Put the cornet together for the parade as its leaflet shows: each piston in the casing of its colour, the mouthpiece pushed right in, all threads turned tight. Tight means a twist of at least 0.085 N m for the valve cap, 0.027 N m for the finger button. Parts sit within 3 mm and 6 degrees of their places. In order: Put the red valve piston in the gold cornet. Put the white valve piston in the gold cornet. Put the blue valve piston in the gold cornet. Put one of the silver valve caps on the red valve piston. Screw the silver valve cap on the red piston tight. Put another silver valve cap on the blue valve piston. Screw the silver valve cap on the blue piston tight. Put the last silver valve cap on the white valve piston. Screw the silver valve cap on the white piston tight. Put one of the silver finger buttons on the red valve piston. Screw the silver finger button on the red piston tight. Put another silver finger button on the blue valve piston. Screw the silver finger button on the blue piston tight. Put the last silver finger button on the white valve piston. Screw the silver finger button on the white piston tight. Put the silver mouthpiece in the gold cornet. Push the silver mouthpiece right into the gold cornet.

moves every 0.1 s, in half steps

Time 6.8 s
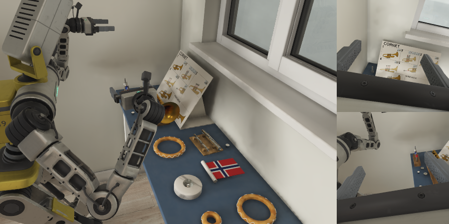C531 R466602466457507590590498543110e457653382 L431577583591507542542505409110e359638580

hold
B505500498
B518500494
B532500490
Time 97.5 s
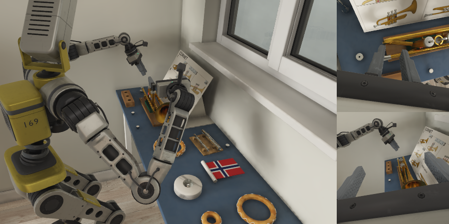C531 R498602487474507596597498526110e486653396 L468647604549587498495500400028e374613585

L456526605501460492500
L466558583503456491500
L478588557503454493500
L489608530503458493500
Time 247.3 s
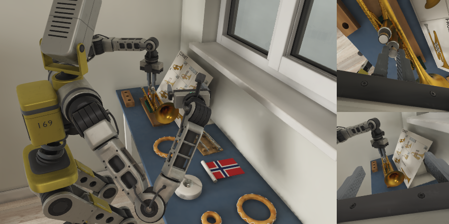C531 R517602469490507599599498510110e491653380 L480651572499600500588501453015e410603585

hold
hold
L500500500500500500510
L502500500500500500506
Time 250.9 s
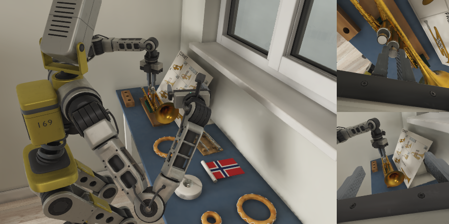C531 R517602469490507599599498510110e490653380 L480651572500600500586500449015e410604585

L502500500500500500510
L502500500500500500506
hold
hold
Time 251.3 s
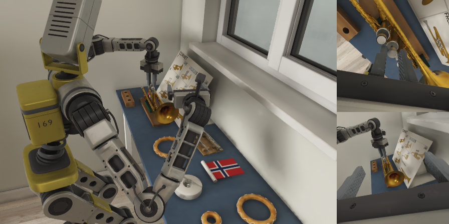C531 R517602469490507599599498510110e490653380 L480651572500600500586501449021e410604585

L498500500500492500500
L500500500500456500500
L500500500500420500500
L500500500500402500500
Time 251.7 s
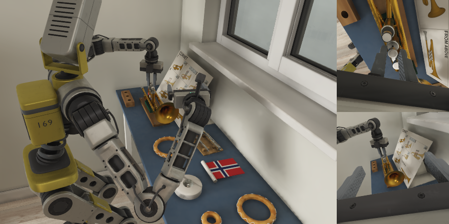C531 R517602469490507599599498510110e490653380 L480651572499600500599501487021e410604585

L500500500500398500500e496494501
L500500500500398500500
L500500500500400500500
L500502500500400500500
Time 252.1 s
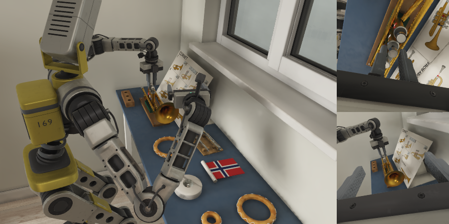C531 R517602469490507599599498510110e490653381 L480651572500600500580500560021e410603585

L500500500500406500500
L500500500500440500500
hold
hold
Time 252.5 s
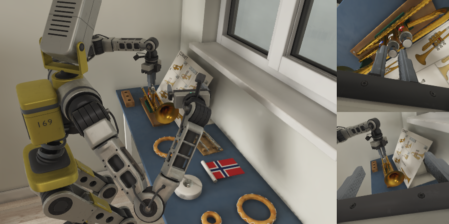C531 R517602469490507599599498510110e490653381 L480651572500600500554500584021e410603585

hold
L500500500500500500478
hold
hold
hold
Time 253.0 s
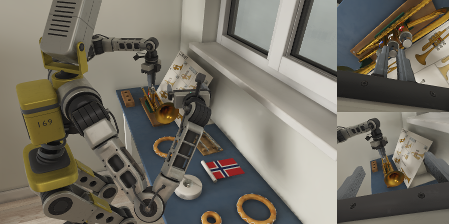C531 R517602469490507599599498510110e490653381 L480651572500600500554500584015e410603585

L500500500500524500500
L500500500500564500500
L500500500500592500500e498498500
L500500500500600500500
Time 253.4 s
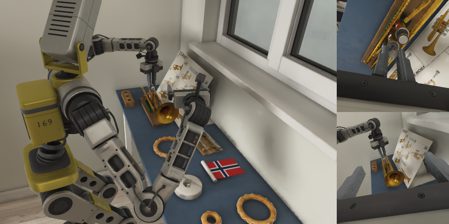C531 R517602469490507599599498510110e490653381 L480651572500600500583500556015e410603585

L500500500500600500500
L500500500500602500500
L500500500500602500500
L500500500500600500500
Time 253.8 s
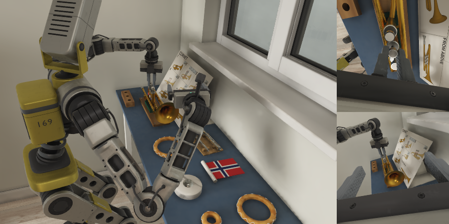C531 R517602469490507599599498510110e490653381 L480651572499600500598501482015e410604585

L500500500500578500500
L500500500500538498500
hold
hold
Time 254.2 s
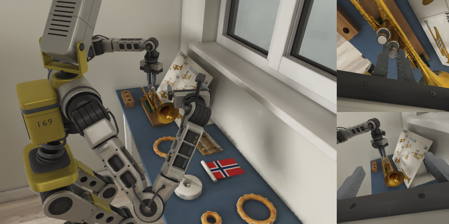C531 R517602469490507599599498510110e490653381 L480651572500600500586500449015e410604585

L502500500500500500500
hold
hold
L500500500500500498510
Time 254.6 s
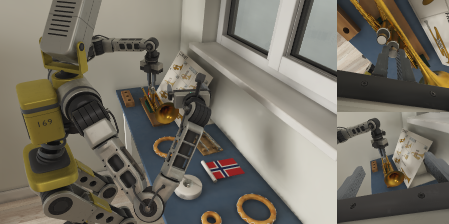C531 R517602469490507599599498510110e490653381 L480651572499600501586501449015e410604585

L500500500500500498506
hold
hold
L500500500500476500500
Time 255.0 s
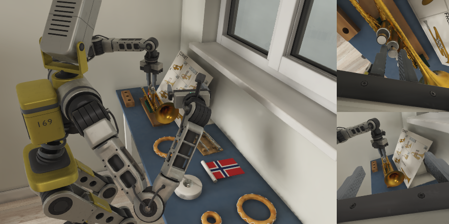C531 R517602469490507599599498510110e490653381 L480651572500600500587500451021e410604585

L500500500500436500500
L500500500500408500500
L500500500500400500500
L500500500500400500500
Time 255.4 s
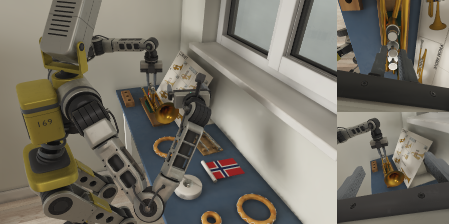C531 R517602469490507599599498510110e490653381 L480651572500600500599500516021e410604585

L500500500500398500500
L500500500498398500500
L500500500498398500500e498496500
L500500500500422500500
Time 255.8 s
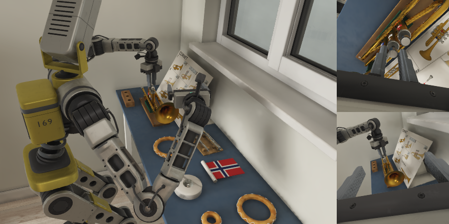C531 R517602469490507599599498510110e490652381 L480651572500600500567501574021e410604585

L500500500500462500500
hold
hold
hold
L500500500500502500478
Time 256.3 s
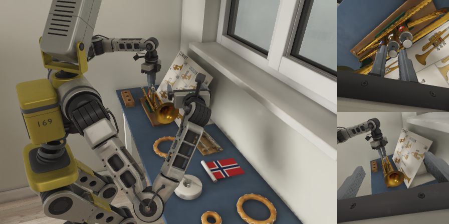C531 R517602469490507599599498510110e490652381 L480651572500600500554500584021e410604585

hold
hold
hold
L500500500500522500500
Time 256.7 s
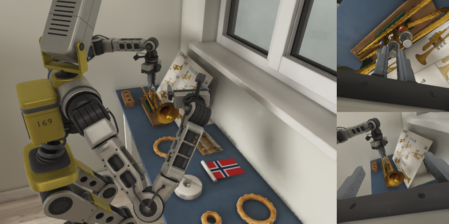C531 R517602469490507599599498510110e490652381 L480651572500600500554500584015e410604585

L500500500500562500500
L500500500500592500500
L500500500500600500500
L500500500502602500500
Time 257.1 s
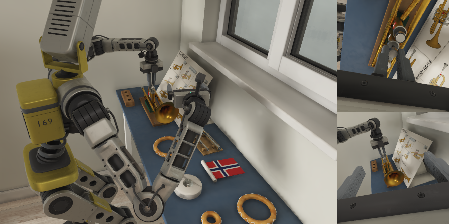C531 R517602469490507599599498510110e490652381 L480651572499600500592501539015e410604585

L500500500502602500500
L500500502500600500500
L500500502500600500500e496496501
L500500500500578498500
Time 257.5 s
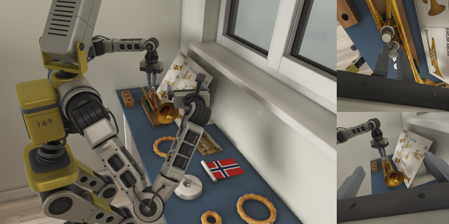C531 R517602469490507599599498510110e490652381 L480651572499600500596501473015e410604585

L500500500500538498500
hold
hold
L502500500500500500510
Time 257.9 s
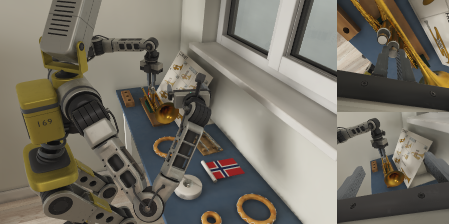C531 R517602469490507599599498510110e490652381 L480651572500600501586501449015e410604585

L502500500500500500506
hold
hold
L500500500500494500500
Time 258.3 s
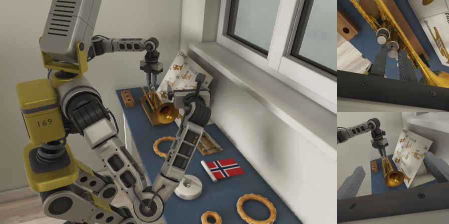C531 R517602469490507599599498510110e490652381 L480651572499600501586501449021e410604585

L500500500500458500500
L500500500500418500500
L500500500500402500500
L500500500500400500500
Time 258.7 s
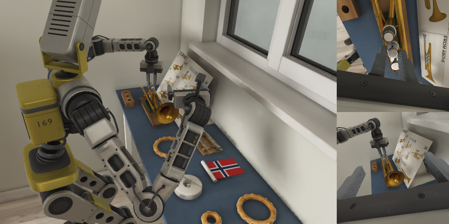C531 R517602469490507599599498510110e490652381 L480651572499600500600501497021e410604585

L500500500500398500500
L500500500500398500500e496494501
L498500500500398500500
L500500500500406500500
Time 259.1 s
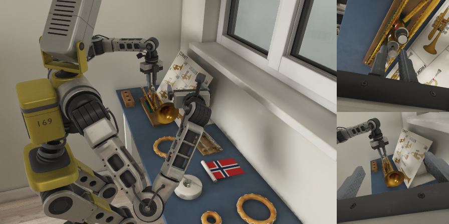C531 R517602469490507599599498510110e490652381 L480651572499600500574500567021e410604585

L500500500500442500500
L500500500500480500500
hold
hold
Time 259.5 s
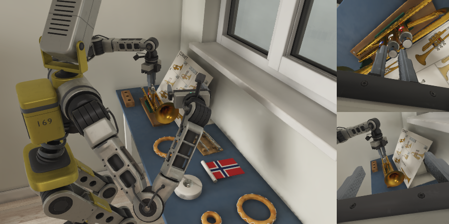C531 R517602469490507599599498510110e490652381 L480651572500600500554500584021e410604585

L500500500500500500478
hold
hold
hold
L500500500500524500500
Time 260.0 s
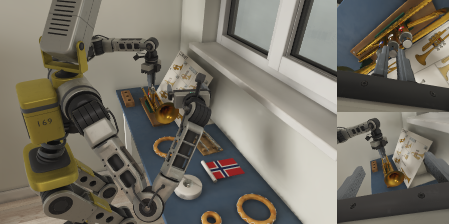C531 R517602469490507599599498510110e490652381 L480651572500600500554500584015e410604585

L500500500500564500500
L500500500500592500500
L500500500500600500500
L500500500500600500500
